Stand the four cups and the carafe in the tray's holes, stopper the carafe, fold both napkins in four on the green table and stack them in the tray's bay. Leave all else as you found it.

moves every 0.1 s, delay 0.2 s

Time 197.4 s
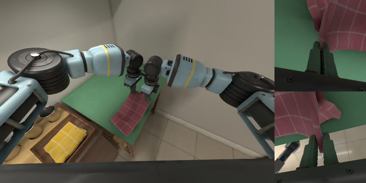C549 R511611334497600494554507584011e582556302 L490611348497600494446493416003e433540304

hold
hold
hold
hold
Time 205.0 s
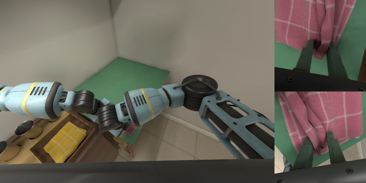C549 R483626302518595524557470576025e547561303 L462626314531594514442530424025e377545283

R494500492490500507500 L495500493491499509500e514490511
R493500490491500507500 L494501492492499508500
R490501487492500506500 L491502490493500507500
R487502483493500505500 L490502488494500506500
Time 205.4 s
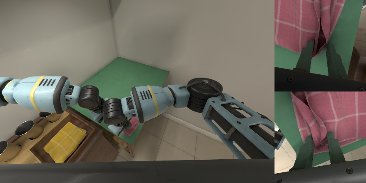C549 R480626299507599510560488579025e552564303 L459626311518598502440512421025e382541287

R485502481494500504500 L490502487494500505500
R487502483496500503500 L491502488495500504500
R493501490498500502500 L495501493497500502500
R498500497499500501500
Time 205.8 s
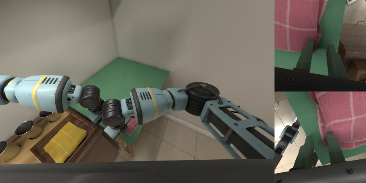C549 R474627291501600501560499580025e550568302 L455627305510599493440501420025e383541287

R500500500
L500500500
hold
hold
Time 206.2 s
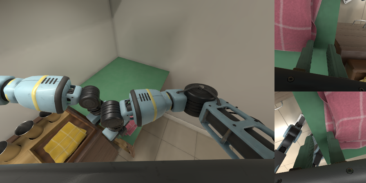C549 R474627290500600500560500580025e550569302 L455627305510599493440500420025e382541287

R503484501500500500504 L501485502501500500504
R508468503500500500524 L503469506501500501524
R520461507e520476507 L509461515503500504500e512475506
R530463510500500500517 L514463523504500507517e522472512
